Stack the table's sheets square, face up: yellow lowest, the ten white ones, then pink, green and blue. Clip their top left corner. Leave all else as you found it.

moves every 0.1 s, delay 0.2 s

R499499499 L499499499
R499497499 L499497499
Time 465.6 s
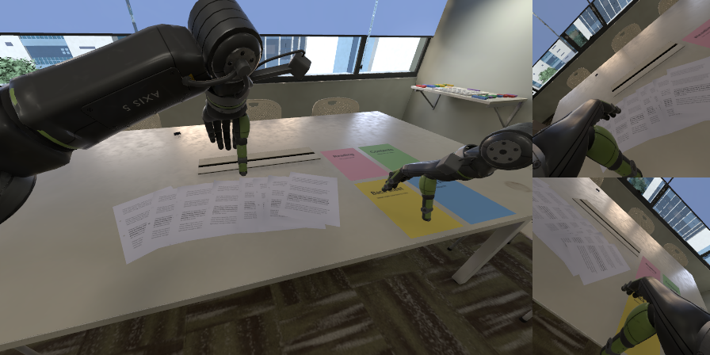C534 R586583344500600500470500595096t515488623i521606624m504606625r487607622l472604602e622529251 L482549341500600500530500405096t515512623i521394624m504394625r487393622l472396602e424525285 E483534

R499491499e500493500 L499491499e502492500
R499483500e500485500 L499484499e501484501
R499477500e500480500 L499478499e502479500
R499475499e500481500 L499475499e503478500
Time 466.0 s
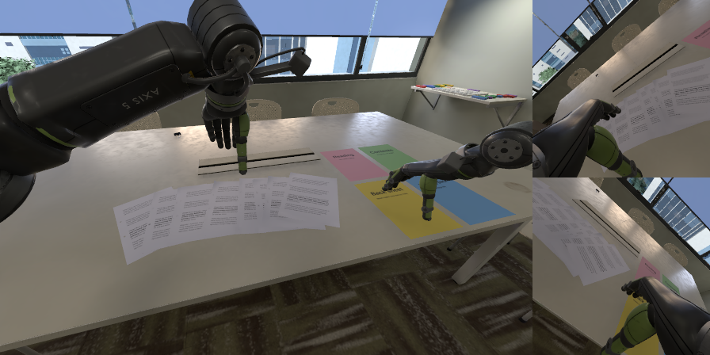C534 R586583344499600500470500595096t515488623i521606624m504606625r487607622l472604602e621529251 L482548341500600500530500405096t515512623i521394624m504394625r487393622l472396602e424525285 E483534

R499476499e500481500 L499476499e503478500
R499477499e500480500 L499478499e502479500
R500480499e500481500 L499481499e501481501
R499479499e500481500 L499480499e501480501
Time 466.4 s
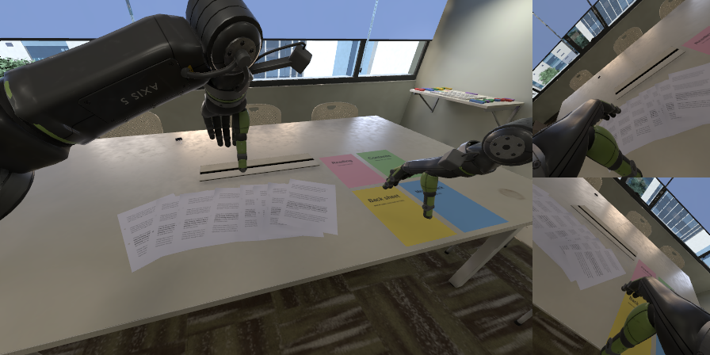C534 R586581344499600499470500595096t515488623i521606624m504606625r487607622l472604602e621529251 L482547341500600500530500404096t515512623i521394624m504394625r487393622l472396602e425524284 E483534

R499479500e500481500 L499479499e502480500
R499481499e500482500 L499481499e502481500
R499482499e501483500 L499482499e501482501
R499481499e501481500 L499482499e501482501
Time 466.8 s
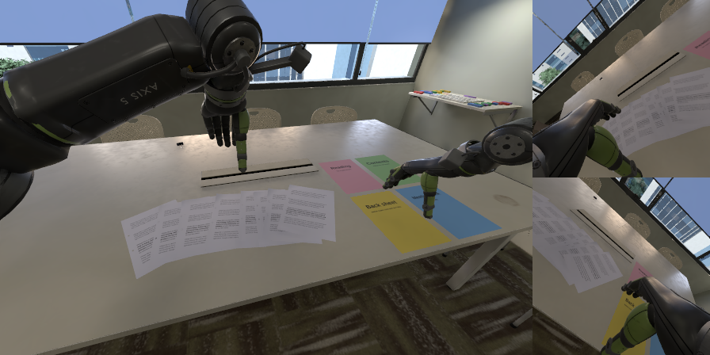C534 R586581344499600499470500595096t515488623i521606624m504606625r487607622l472604602e621529251 L482547341500600499530500405096t515512623i521394624m504394625r487393622l472396602e425524284 E483534

R499485499e500480500 L499485499e500483502
R499493499 Le499491501
R499498499
hold
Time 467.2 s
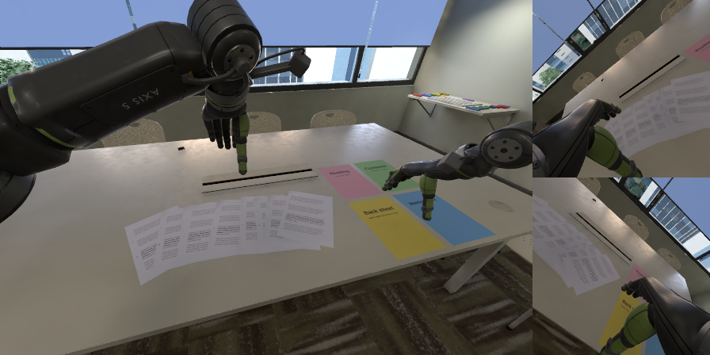C534 R586584344500600500470500595096t515488623i521606624m504606625r487607622l472604602e622529251 L482549341500600500530500405096t515512623i521394624m504394625r487393622l472396602e424526285 E483534

L500497498
hold
hold
L500499499500500499500
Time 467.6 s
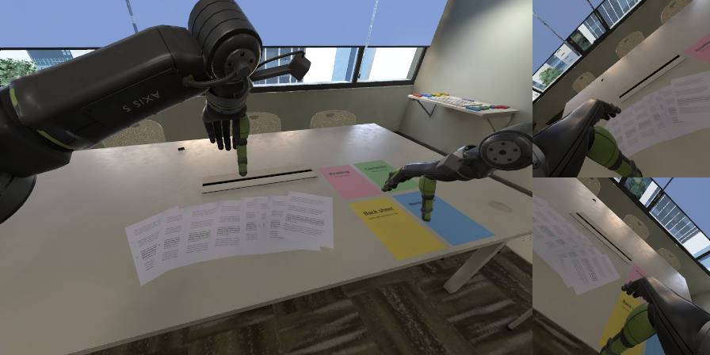C534 R586583344499600499470500595096t515488623i521606624m504606625r487607622l472604602e621529251 L482549341500600500530500405096t515512623i521394624m504394625r487393622l472396602e424525285 E483534

R499498499 L502500499500500497500
L506503498499500494500
L510505498498500490500e498504501
L514506497496500485500e495504500
L517506496495500481500e493507501
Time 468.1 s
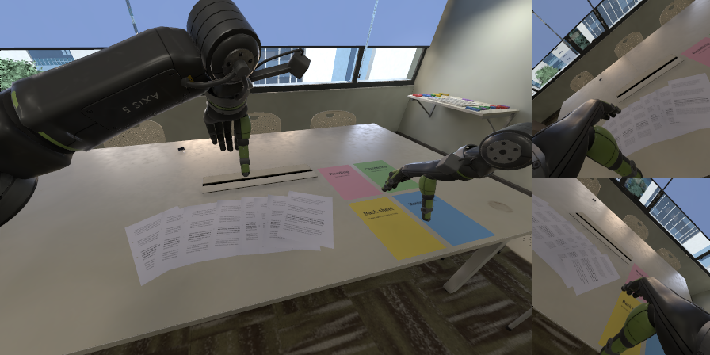C534 R586583344499600499470500595096t515488623i521606624m504606625r487607622l472604602e622529251 L485550341507600498530496405096t515512623i521394624m504394625r487393622l472396602e423527285 E483534

L521506495494499478500e493510502
L524504494492497474500e492511502
L528501492489496470500e491513502
L529496491486495467500e489515501
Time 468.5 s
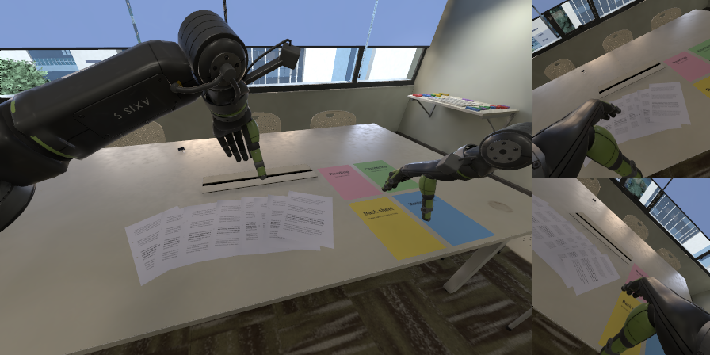C534 R586583344499600499470500595096t515488623i521606624m504606625r487607622l472604602e622529251 L495553339536593490527480406096t515512623i521394624m504394625r487393622l472396602e420531286 E483534

L528490491483493464500e489517501
L525483491480491462500e487518500
L521475493477489459500e486520500
L515468497472487457500e486521499
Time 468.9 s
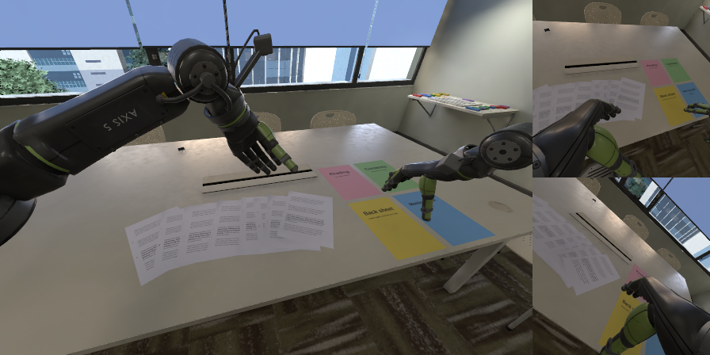C534 R586583344499600499470500595096t515488623i521606624m504606625r487607622l472604602e622529251 L509549335578558478516447417096t515512623i521394624m504394625r487393622l472396602e414538286 E483534

L507463503467486455500e487523499
L496460510464485454500e485523497
L484459518460485453500e485525496
L471462526457486453500e486526495
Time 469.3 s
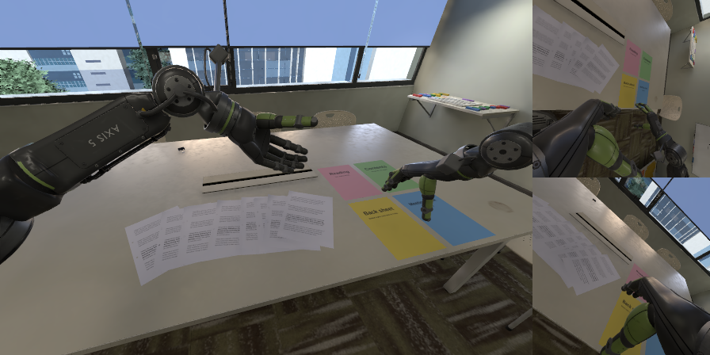C534 R586583344499600499470500595096t515488623i521606624m504606625r487607622l472604602e622529251 L516532336598488487483415450096t515512623i521394624m504394625r487393622l472396602e408547285 E483534

L459469534455486452500e486526494
L448480540452486451500e485526492
L439494544451487450500e486526491
L433512547451488450500e487526490
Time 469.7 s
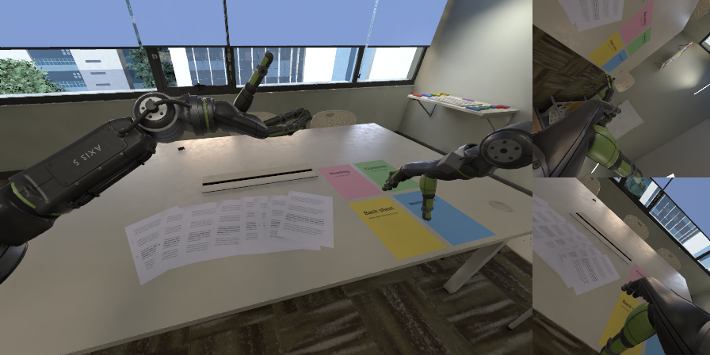C534 R586583344499600499470500595096t515488623i521606624m504606625r487607622l472604602e622529251 L501515352564433537428430497096t515512623i521394624m504394625r487393622l472396602e401558282 E483534

L429527545451488450500
L428543540452487450500
L430559532453486449500
L435569521455485451500e489522486
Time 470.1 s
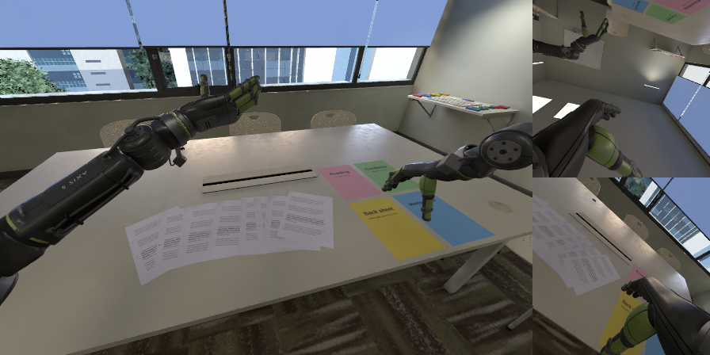C534 R586583344499600499470500595096t515488623i521606624m504606625r487607622l472604602e622529251 L469524375504458591400505506096t515512623i521394624m504394625r487393622l472396602e395570277 E483534

L431576511457482454500e485517482
L412574501464475459500e481517476
L398570488470469466500e477515470
L396567475472467470500e477512468
